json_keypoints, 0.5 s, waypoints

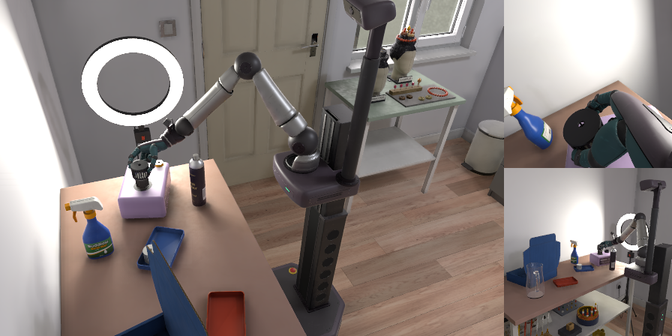R 663 -167 1191, 50 66 -56, 80 -61 0, 61, tips 15 9 124, 23 84 125, 6 85 125, -10 40 59, -21 40 54. Base. Camera 736 1144 2120, -30 -75 -59, -93 36 2
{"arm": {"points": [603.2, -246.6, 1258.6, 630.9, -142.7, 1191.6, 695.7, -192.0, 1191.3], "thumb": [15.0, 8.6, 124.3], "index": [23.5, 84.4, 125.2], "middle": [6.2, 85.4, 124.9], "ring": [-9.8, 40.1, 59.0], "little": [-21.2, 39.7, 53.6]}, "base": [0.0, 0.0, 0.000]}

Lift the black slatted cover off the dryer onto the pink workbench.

{"arm": {"points": [603.0, -246.6, 1277.8, 636.7, -147.2, 1210.8, 689.5, -187.4, 1210.6], "thumb": [16.2, 30.7, 122.1], "index": [22.5, 73.2, 124.3], "middle": [6.2, 75.2, 123.1], "ring": [-9.8, 41.1, 56.8], "little": [-21.1, 40.6, 52.2]}, "base": [0.1, -0.1, 0.000]}
